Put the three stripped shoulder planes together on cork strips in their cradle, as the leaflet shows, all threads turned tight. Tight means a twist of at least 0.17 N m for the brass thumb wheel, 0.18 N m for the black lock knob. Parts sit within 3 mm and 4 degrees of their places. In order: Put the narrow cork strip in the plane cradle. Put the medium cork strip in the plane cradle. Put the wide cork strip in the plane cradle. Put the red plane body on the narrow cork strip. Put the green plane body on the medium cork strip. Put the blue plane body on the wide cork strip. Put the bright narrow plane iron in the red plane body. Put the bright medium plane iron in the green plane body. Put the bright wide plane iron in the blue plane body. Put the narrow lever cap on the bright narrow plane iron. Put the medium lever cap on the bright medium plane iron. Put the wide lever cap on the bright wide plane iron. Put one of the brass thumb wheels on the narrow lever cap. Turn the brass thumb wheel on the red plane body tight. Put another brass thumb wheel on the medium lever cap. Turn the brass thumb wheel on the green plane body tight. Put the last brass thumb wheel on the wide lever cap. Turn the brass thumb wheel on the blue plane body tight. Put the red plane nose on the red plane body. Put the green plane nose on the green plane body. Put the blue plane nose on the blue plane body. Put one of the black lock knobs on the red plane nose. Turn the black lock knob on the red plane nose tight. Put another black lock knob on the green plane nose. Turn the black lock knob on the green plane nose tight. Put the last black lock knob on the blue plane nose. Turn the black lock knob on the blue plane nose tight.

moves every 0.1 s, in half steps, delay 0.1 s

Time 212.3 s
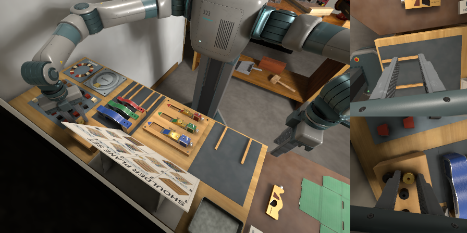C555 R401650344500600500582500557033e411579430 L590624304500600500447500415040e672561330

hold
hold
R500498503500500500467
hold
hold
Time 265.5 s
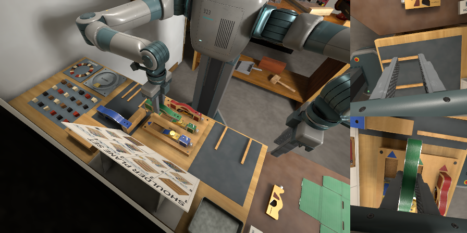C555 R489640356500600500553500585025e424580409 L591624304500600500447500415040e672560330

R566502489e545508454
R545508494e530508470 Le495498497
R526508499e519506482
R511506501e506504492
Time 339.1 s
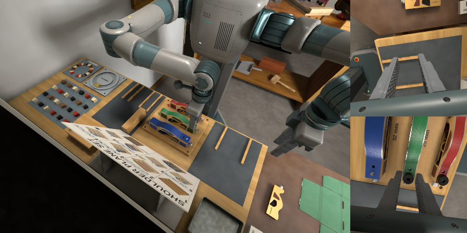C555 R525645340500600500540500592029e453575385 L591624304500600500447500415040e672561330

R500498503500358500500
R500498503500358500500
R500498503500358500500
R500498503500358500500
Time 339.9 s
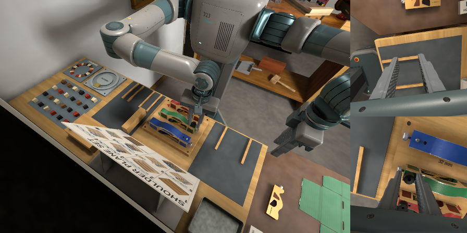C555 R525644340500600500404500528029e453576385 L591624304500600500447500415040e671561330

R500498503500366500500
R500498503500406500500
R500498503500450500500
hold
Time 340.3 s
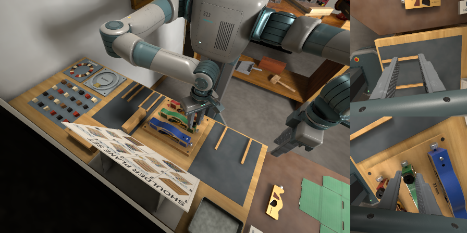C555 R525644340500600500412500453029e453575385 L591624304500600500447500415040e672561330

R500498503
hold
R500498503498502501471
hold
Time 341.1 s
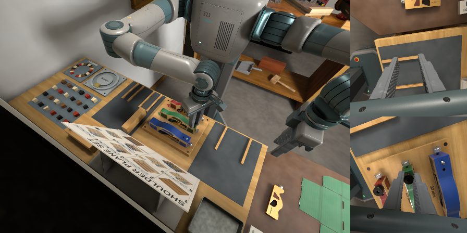C555 R525644340500600500415500448019e453575385 L591624304500600500447500415040e672561330

R500498503500592500500
R500498503500626500500
R500498503500638500500
R500498503500640500500
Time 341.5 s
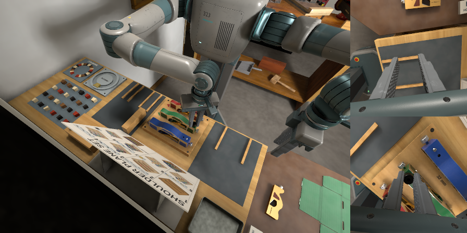C555 R525644340500600500400500498019e453575385 L591624304500600500447500415040e672561330

R500498503500642500500
R500498503500642500500
R500498503500642500500
R501498502500642500500
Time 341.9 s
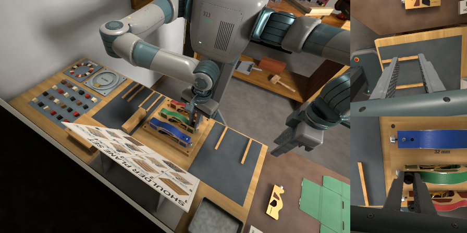C555 R525645340500600500432500573019e452575385 L591624304500600500447500415040e672561330

R501498502500642500500
R501498502500642500500
R501498502500642500500e502496499
R501498502500642500500 Le497506497
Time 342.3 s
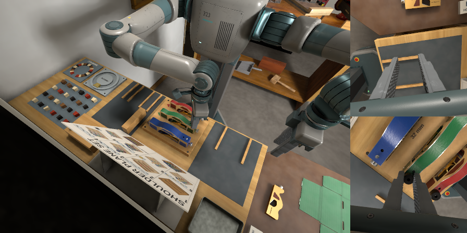C555 R525645340500600500510500600019e453575385 L590624304500600500447500415040e672561330

R501498502500642500500
R501498502500642500500
R501498502500642500500
R501498502500642500500e500496500
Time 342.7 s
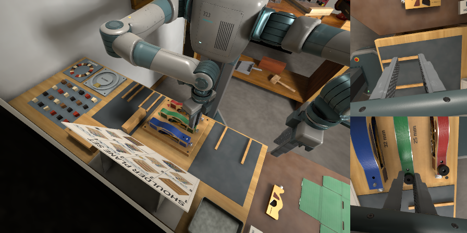C555 R525645340500600500581500559019e453575385 L591624304500600500447500415040e672562330

R501498502500642500500
R501498502499642498500
R501498502499642498500
R501498502500642500500
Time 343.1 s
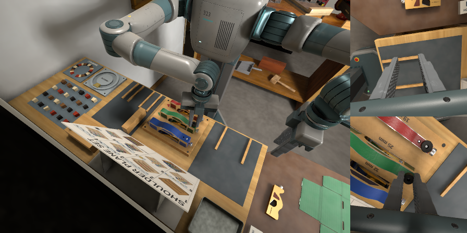C555 R525645340500600500598500479019e453574385 L591624304500600500447500415040e672561330

R501498502500642500500
R501498502500642500500
R501498502499642498500e500494500 Le496500498
R501498502499642498500
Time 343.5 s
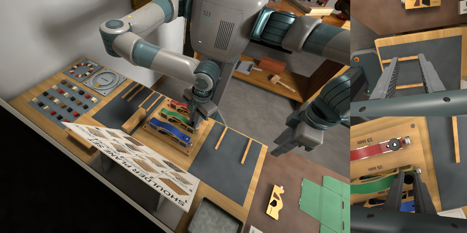C555 R525645340500600500549500413019e453574385 L591624304500600500447500415040e672561330

R500498503500634500500
R500498503500596500500
hold
hold
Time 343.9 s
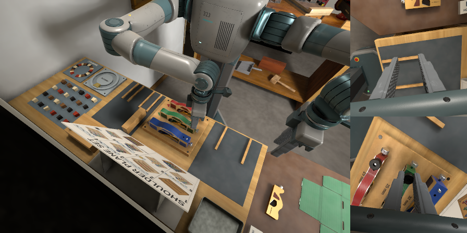C555 R525645340500600500481500402019e453573385 L591624304500600500447500415040e672561330

hold
hold
R500498503500500500510
hold
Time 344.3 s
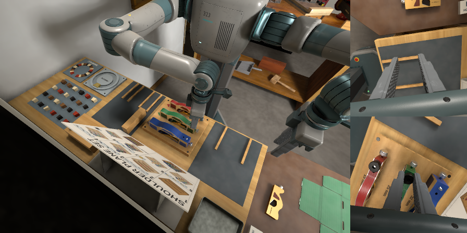C555 R525645340500600500477500403023e453573385 L591624304500600500447500415040e672561330

R500498503500494500500
R500498503500454500500
R500498503500408500500
R500498503499374498500
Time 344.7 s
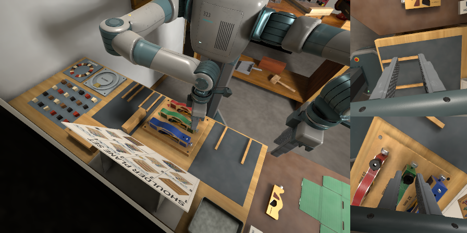C555 R525645340500600500491500400029e453573385 L591624304500600500447500415040e672561330

R500498503499362498500
R497498503499360498500
R498498501498358501500
R498498501498358501500
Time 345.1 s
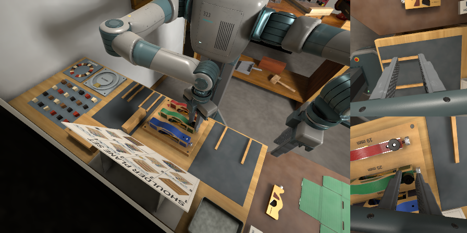C555 R525645340500600500566500425029e453574385 L591624304500600500447500415040e672561330

R500498503498358501500
R500498503500358500500
R500498503500358500500
R500498503500358500500
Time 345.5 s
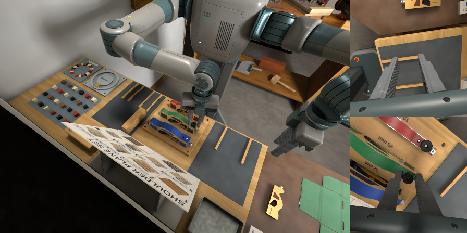C555 R525645340500600500600500500029e453574385 L591624304500600500447500415040e672561330

R500498503499358498500
R500498503499358498500
R500498503500358500500
R500498503500358500500
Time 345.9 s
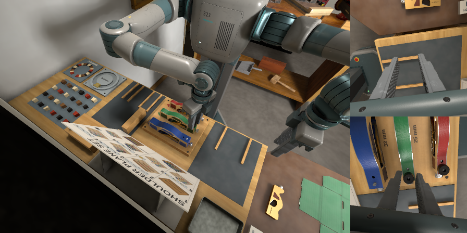C555 R525645340500600500567500575029e453575385 L591624304500600500447500415040e672561330

R500498503500358500500
R500498503500358500500
R498498504500358500500
R498498504500358500500
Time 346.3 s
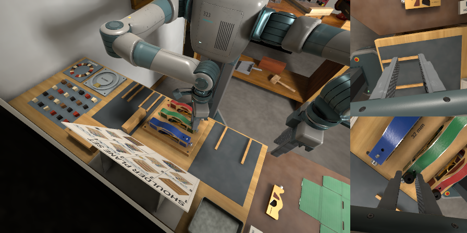C555 R525645340500600500488500599029e453575385 L591624304500600500447500415040e672561330

R500498503500358500500
R500498503500358500500
R500498503500358500500
R500498503500358500500
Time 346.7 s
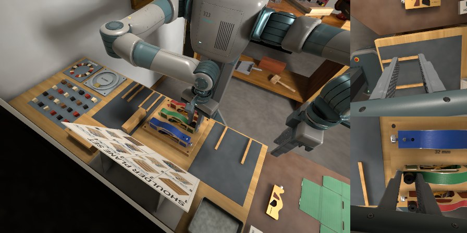C555 R525645340500600500418500557029e453575385 L591624304500600500447500415040e672561330

R500498503500358500500
R500500503500358500500
R500500503500366500500
R500498503500406500500
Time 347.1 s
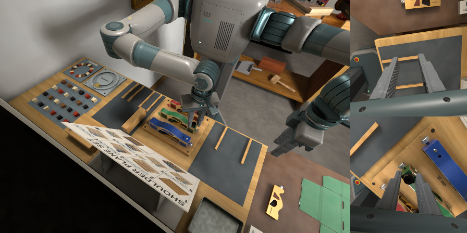C555 R525645340500600500403500476029e453576385 L591624304500600500447500415040e672561330

hold
R498498504498484501500
hold
hold
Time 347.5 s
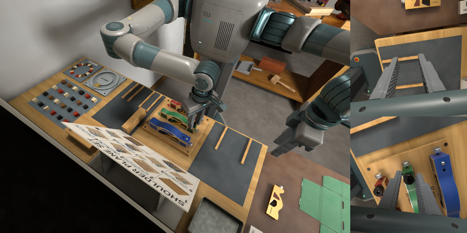C555 R525645340500600500415500447029e453576385 L591624304500600500447500415040e672561330

R500498503500500500471
hold
hold
hold
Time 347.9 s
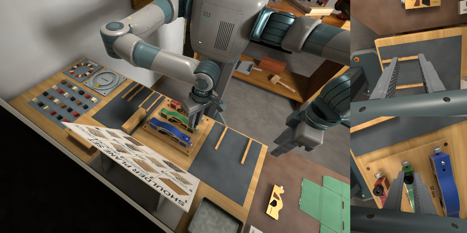C555 R525645340500600500415500447019e453576385 L591624304500600500447500415040e672561330

R500498503499508498500
R500498503499548498500
R500498503500592500500
R500498503500626500500e502496499
R500498503500638500500
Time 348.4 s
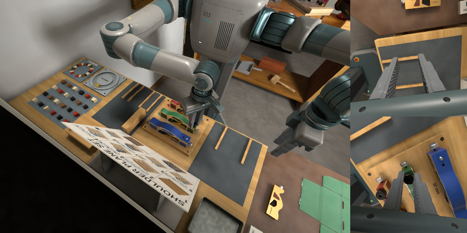C555 R525645340500600500405500468019e453576385 L591624304500600500447500415040e672561330

R500498503500642500500
R500498503500642500500
R500498503500642500500
R500498503500642500500
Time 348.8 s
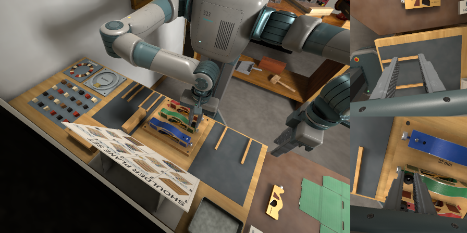C555 R525645340500600500412500548019e453575385 L591624304500600500447500415040e672561330

R501498502500642500500
R501498502500642500500
R501498502500642500500e503496497 Le496500498
R501498502500642500500
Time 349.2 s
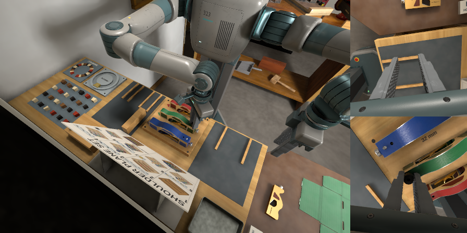C555 R525645340500600500478500598019e453576385 L590624304500600500447500415040e672561330

R501498502500642500500
R501498502500642500500
R501498502500642500500
R501498502500642500500
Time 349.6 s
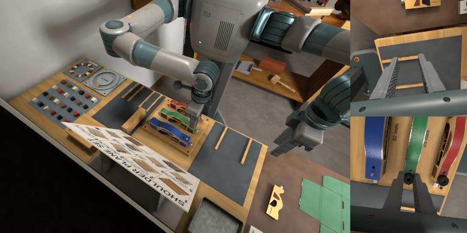C555 R525645340500600500559500581019e453575385 L591624304500600500447500415040e672561330

R501498502500642500500
R501498502500642500500
R501498502500642500500
R501498502500642500500
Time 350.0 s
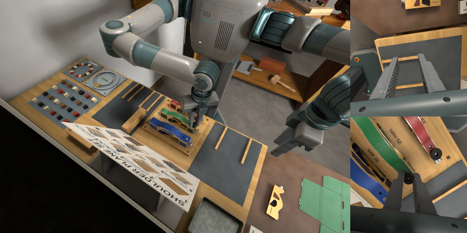C555 R525645340500600500599500510019e453575385 L591624304500600500447500415040e672561330

R501498502500642500500
R501498502500642500500
R501498502500642500500
R501498502500642500500e500494500
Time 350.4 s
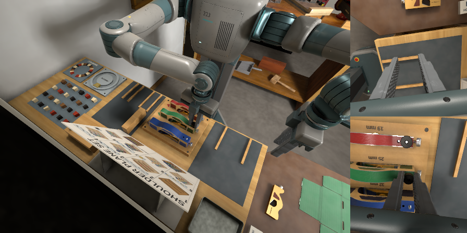C555 R525645340500600500573500432019e453575385 L591624304500600500447500415040e672561330

R500498503500642500500 Le497506497
R500498503500634500500
R500498503500596500500
hold
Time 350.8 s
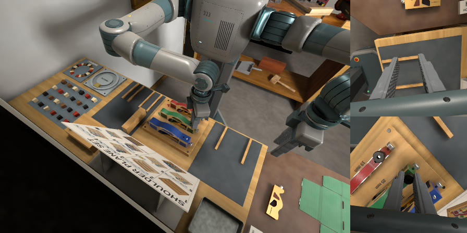C555 R525645340500600500499500400019e453574385 L591624304500600500447500415040e672561330

hold
hold
hold
R500498503500500500510
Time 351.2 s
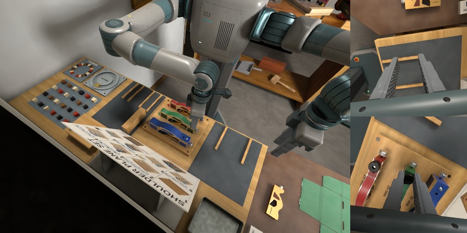C555 R525645340500600500477500403019e453574385 L591624304500600500447500415040e672561330

hold
hold
hold
R500498503500492500500
R500498503500454500500
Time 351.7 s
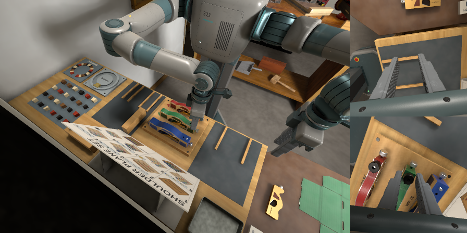C555 R525645340500600500477500403029e453574385 L591624304500600500447500415040e672561330

R500498503500408500500
R500498503500374500500
R500498503500362500500
R500498503499360498500
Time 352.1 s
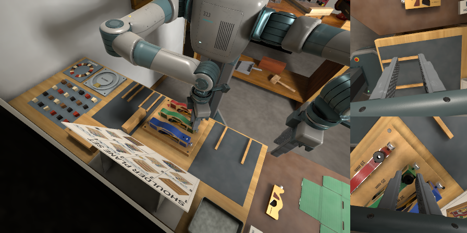C555 R525645340500600500520500402029e453574385 L591624304500600500447500415040e672561330

R500498503499358498500
R498498501499358498500
R500498503498358501500
R500498503498358501500
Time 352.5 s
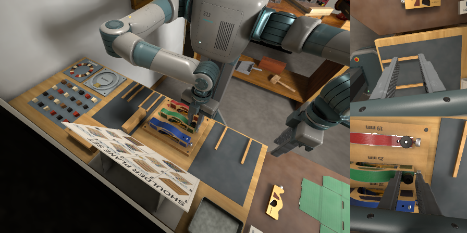C555 R525645340500600500586500449029e453575385 L591624304500600500447500415040e672561330

R500498503500358500500
R500498503500358500500
R500498503500358500500
R500498503500358500500
